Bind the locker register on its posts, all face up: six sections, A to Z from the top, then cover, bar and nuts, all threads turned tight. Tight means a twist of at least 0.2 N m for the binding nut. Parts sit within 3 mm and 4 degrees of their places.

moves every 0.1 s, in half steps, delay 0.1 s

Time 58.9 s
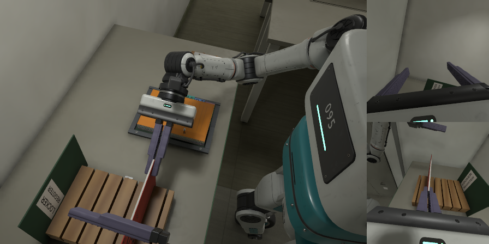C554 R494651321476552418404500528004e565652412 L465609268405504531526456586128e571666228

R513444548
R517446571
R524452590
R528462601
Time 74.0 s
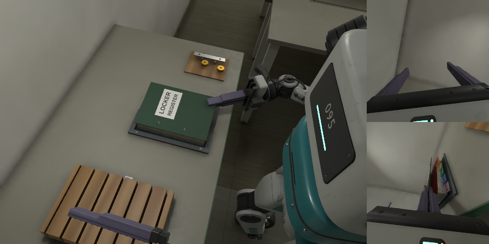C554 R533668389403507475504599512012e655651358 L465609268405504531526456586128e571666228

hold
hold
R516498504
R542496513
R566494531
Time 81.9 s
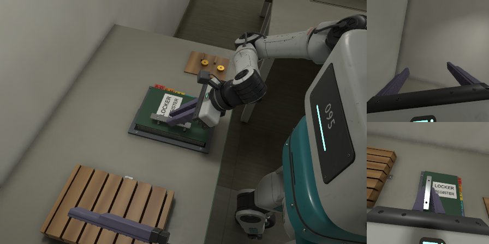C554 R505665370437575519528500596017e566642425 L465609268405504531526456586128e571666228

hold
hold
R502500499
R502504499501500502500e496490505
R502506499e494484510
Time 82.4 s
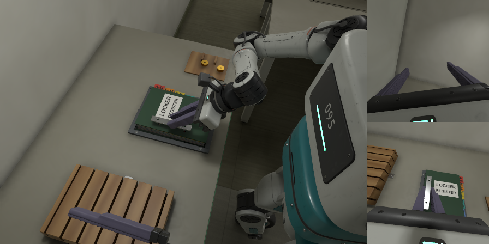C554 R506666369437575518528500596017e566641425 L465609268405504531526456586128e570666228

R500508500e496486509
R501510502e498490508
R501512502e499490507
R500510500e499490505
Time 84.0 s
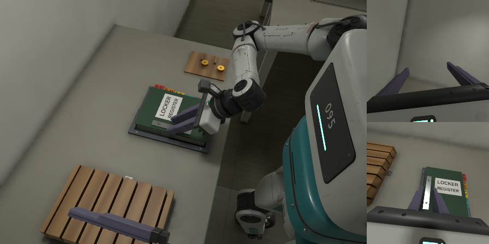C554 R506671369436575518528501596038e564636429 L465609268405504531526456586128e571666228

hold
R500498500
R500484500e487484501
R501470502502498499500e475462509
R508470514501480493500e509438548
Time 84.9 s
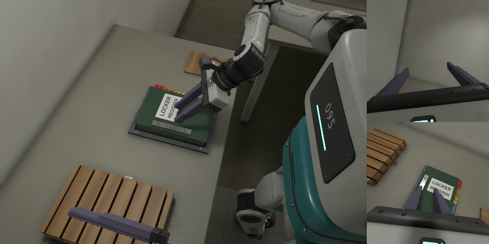C554 R511665377443582497493499600038e577620445 L465609268405504532527456586128e571666228

R543492572505436481500
R546494577508438482500
R549496582511438482500
R551500586512436481500
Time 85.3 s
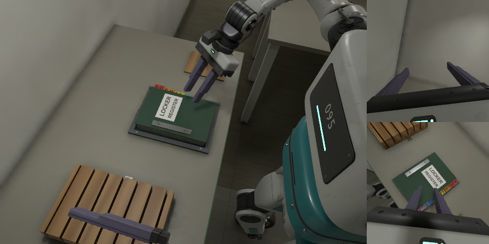C554 R522663394463590478447499585038e605601454 L465609268405504531527456586128e570666228

R558502594515430482500
R565504601519424485500
R566506603523422487500
R565510601526420490500
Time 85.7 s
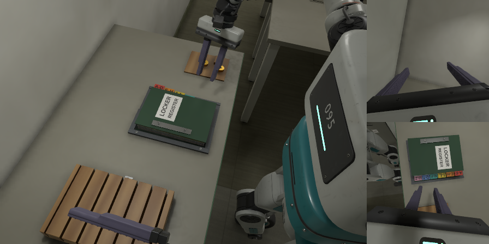C554 R535663416487596476411499546038e615594453 L465609268405504531526456586128e570666228

R561516594528418493500
R553520585529420498500
R538522563525432500500
R526522542520446503500
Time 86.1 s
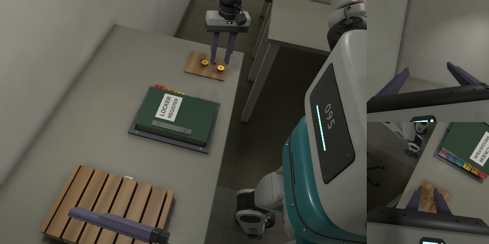C554 R548666435500600492401499488038e621590452 L465609268405504531526456586128e570666228

R517524525513466502500
R511526515
R504518507
hold
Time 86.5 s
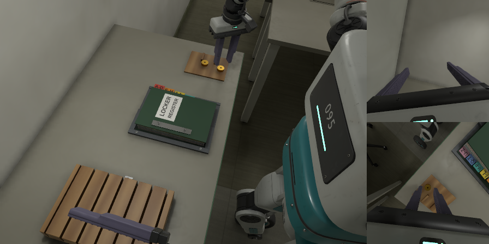C554 R551672440500600500405500467038e624587451 L465609268405504531526456586128e570666228

hold
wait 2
R500520500
R500536500
R500536500
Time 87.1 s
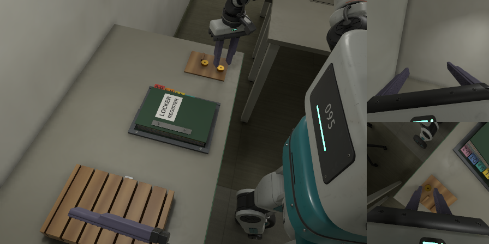C554 R551675440500600500405500468038e623588452 L465609268405504531526456586128e570666228

R500528500
R500520500
R498512501
hold
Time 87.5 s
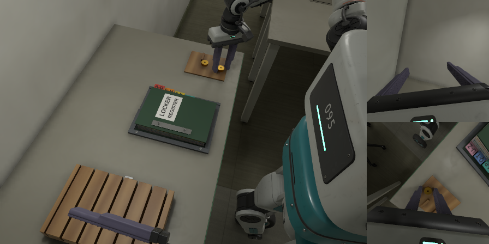C554 R551680440500600500405500468038e621589452 L465609268405504531526456586128e570666228

hold
hold
R500500500500500500462
hold
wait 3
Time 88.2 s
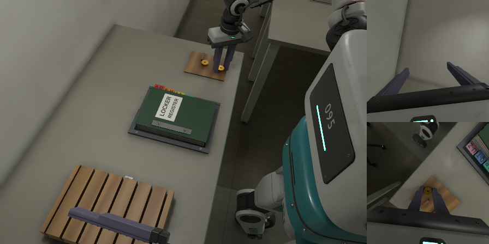C554 R551681441500600500405500468025e621589452 L465609268405504531526456586128e570666228

hold
R502492499
R502476499
R496460493500494500500
R490446483500484500500
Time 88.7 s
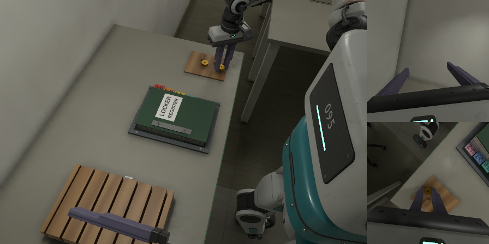C554 R551678440500600500405500468025e622588452 L465609268405504531526456586128e570666228

R484446463500466500500
R473454440500442500500
R462466418499428498500
R457476405499426498500
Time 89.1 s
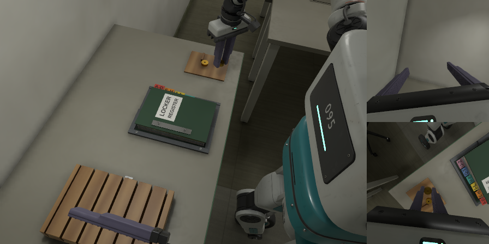C554 R547667432500600500418500443025e619591453 L465609268405504531526456586128e570666228

R454484399500430500500e403556503
R453490398500434500500
R453492398500436500500
R453498398498436501500
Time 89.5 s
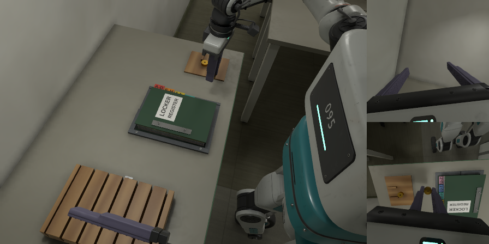C554 R537663410500600500460501409025e597603453 L465609268405504531526456586128e571666228

R453500398498436501500
R455502397498436501500e390520448
R456504398500432500500e398504446
R455506401498426501500e409490446
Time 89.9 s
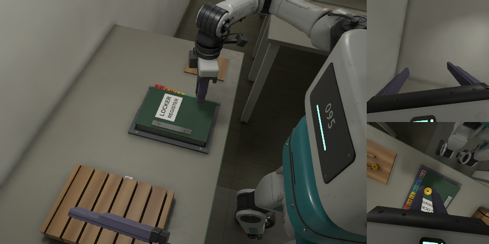C554 R526663388500600500509500400025e572612445 L465609268405504531526456586128e571666228

R463510415498432501500e428488451
R474510441498444501500e452496460
R483510462498462501500
R488514475498484501500
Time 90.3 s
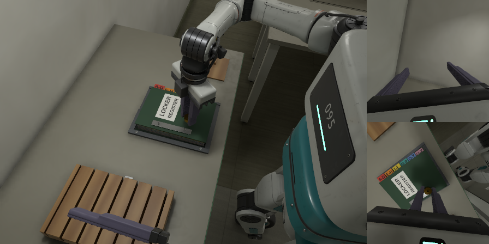C554 R517665370501600501557500418025e554610434 L465609268405504531526456586128e571666228

R494514485
hold
hold
hold
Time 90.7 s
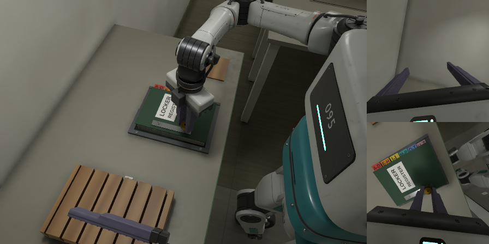C554 R516667366500600500562500422025e552612431 L465609268405504531526456586128e571666228

R500502500
R500504500
R500508500
R500510500
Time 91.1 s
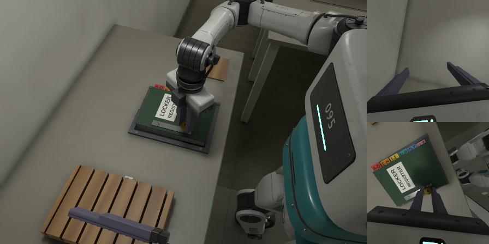C554 R516667366500600500562500422025e552612431 L465609268405504531526456586128e571666228

R500510500
R500510500
R500512500
R500510500
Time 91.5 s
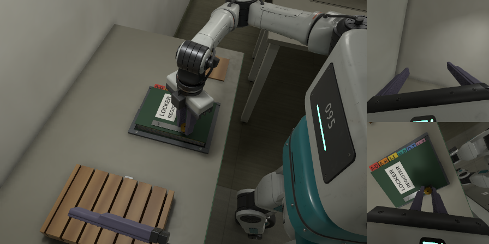C554 R516670366500600500562500422025e552613431 L465609268405504531526456586128e571666228

hold
hold
R500504500500546500500
R500504500500594500500
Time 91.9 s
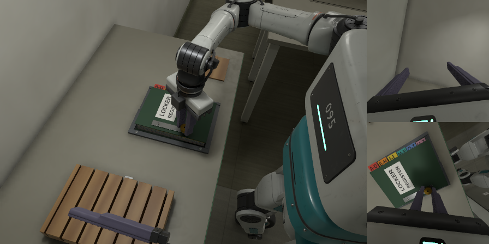C554 R516671366500600500558500419025e553613431 L465609268405504531526456586128e571666228

R500504500500610500500
R500504500500612500500
R500504500500614500500
R500504500500614500500
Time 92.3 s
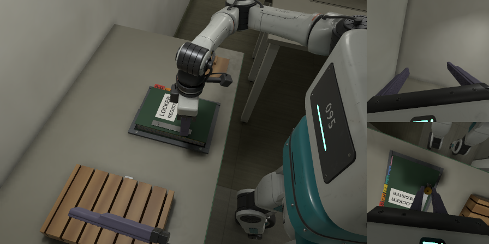C554 R516671366500600500479500402025e553615430 L465609268405504531526456586128e571666228

R500504500500612500500
R500504500498612501500e502496503
R500504500498612501500
R500504500500612500500
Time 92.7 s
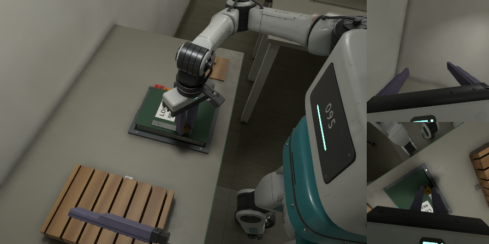C554 R516671366500600500413500451025e553617430 L465609268405504531526456586128e571666228

R500504500499614498500
R500504500499614498500e499492503
R500504500500612500500e499484505
R500502500500612500500
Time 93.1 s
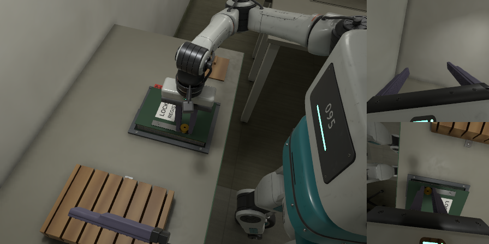C554 R516671366500600500406500534025e553617430 L465609268405504531526456586128e571666228

R500502500500612500500
R500502500500614500500
R500502500500614500500e499492503
R500502500500612500500
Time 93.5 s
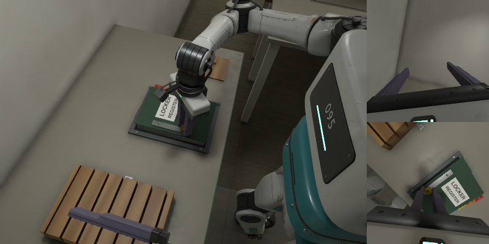C554 R516671366500600500465500594025e553618430 L465609268405504531526456586128e570666228

R500502500500612500500
R500502500500610500500
R500502500500610500500e500498500
R500502500500612500500e498484504
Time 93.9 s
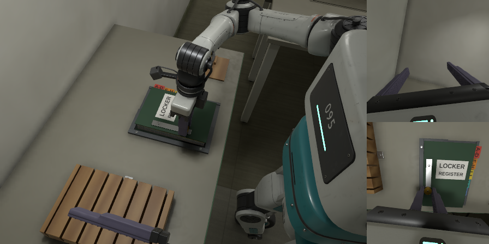C554 R516671366500600500547500588025e553618430 L465609268405504531526456586128e570666228

R500502500500612500500
R500502500500610500500
R500502500500610500500
R500502500500604500500
